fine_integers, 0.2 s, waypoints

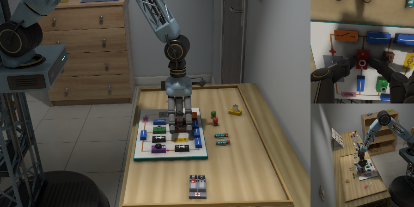R 661 -147 51, 0 0 -100, -4 -100 0, 29, tips 0 -27 176, 30 119 162, 0 25 178, -30 123 159. Base. Camera 578 -1379 708, -1 90 -43, 100 -2 -6
66138,-14670,5088,31387,-628,23,2929,0,-2738,17574,3034,11908,16174,0,2521,17816,-3034,12297,15863,0,0,0

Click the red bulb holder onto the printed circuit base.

66138,-14670,7588,31383,-705,44,4160,0,-3338,17574,3034,12308,15774,0,3121,17816,-3034,12363,15699,84,-1,4
